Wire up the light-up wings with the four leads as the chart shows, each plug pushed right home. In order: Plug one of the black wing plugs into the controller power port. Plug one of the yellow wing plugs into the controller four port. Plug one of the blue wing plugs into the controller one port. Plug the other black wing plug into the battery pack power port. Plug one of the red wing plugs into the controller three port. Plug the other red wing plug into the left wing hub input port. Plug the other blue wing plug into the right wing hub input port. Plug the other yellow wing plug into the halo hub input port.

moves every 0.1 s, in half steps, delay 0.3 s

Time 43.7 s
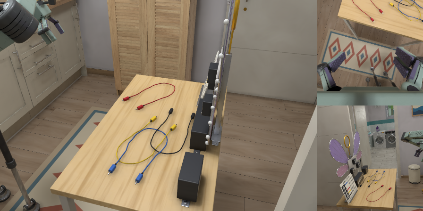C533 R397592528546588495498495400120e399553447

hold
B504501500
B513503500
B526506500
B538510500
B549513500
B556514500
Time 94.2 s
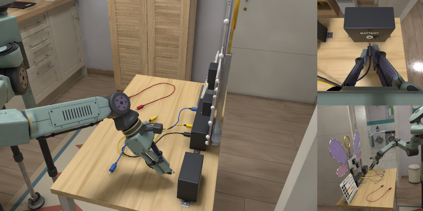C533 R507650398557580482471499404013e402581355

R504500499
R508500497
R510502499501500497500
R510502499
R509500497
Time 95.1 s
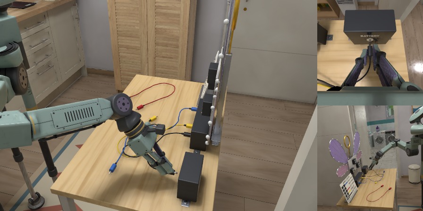C533 R509650398558580483471500404013e403582355

R509500497
R510500499499500496500
R510500499497500492500
R512500498496500489500
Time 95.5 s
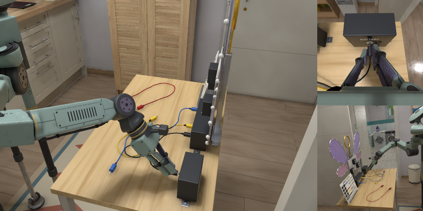C533 R511650397558580483471500404013e404581356

R513500495496498489500
R515498495
R517498494498500494500
R517498494
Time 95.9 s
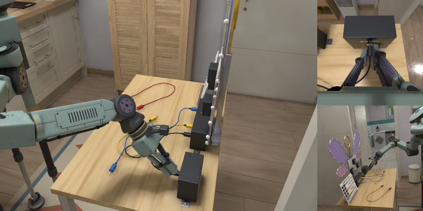C533 R512650397561577481471500404012e404583356

hold
hold
R503500497
R498500501
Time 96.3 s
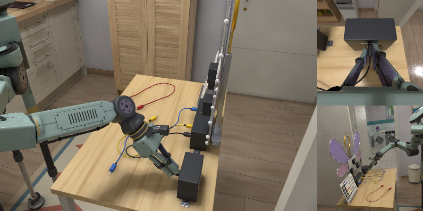C533 R514650397562576481471500404012e405584356

hold
R498500501
hold
hold
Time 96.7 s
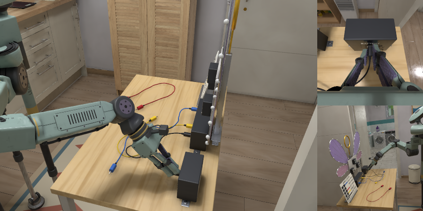C533 R513650397564575481472500404012e404584355

R498500501500500500513
hold
hold
hold
hold
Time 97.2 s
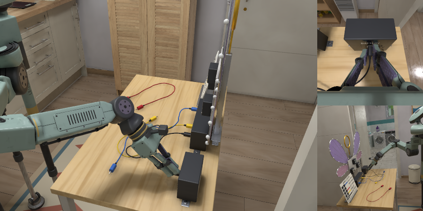C533 R513650397564575481472500404014e404584355

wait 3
R488486502
R473472507500498500500
R452456515500490500500
R436448522500478500500
